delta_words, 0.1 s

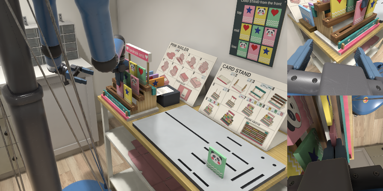R -134 522 1218, 0 100 0, -85 0 -53, 7. L -338 546 1364, 95 25 -17, -23 19 -96, 94. Base. Camera 666, 0 44 90, 100 1 0

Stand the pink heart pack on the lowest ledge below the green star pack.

R down 4 close 3 L right 0 B500500500
